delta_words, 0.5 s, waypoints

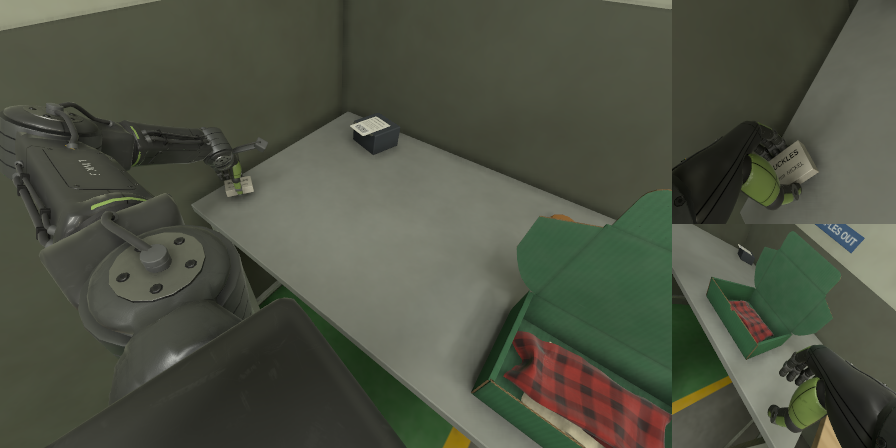R 507 424 -218, 3 99 17, 20 -17 96, 44, tips 15 17 124, 21 77 125, 4 77 125, -13 77 121, -28 79 110. L -281 559 662, 0 100 1, 29 1 -96, 44, tips 16 -15 124, 21 -74 125, 4 -74 125, -12 -73 122, -28 -70 109. Base. Head 52 48. Camera 594, 0 74 67, 100 0 0

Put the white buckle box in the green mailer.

R right 0 tipaway 0t500500500i500500500r500500500l500500500 L right 35 up 105 near 24 cw 5 close 15t499477496i500513497m500506498r500504499l500500500 B500500500 E500500
